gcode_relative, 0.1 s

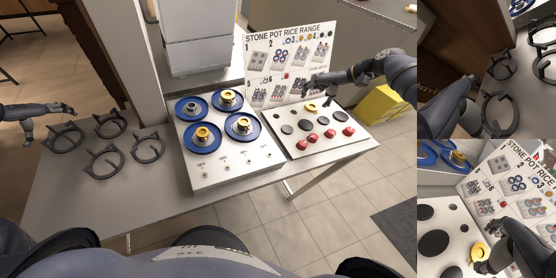R 681 -381 75, 0 1 -100, 64 77 1, 72, tips 15 3 124, 24 90 126, 6 91 126, -10 41 66, -21 39 60. L 434 587 70, 0 -1 -100, -89 45 -1, 96, tips 15 35 107, 21 -129 108, 4 -129 109, -12 -130 106, -31 -124 84. Base. Camera 123 6 526, 58 5 -82, 9 -100 0

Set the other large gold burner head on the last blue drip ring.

T1 G91 G1 X1.6 Y-2.8 Z-8.1 A0.1 B0.2 C0.9 S72.5
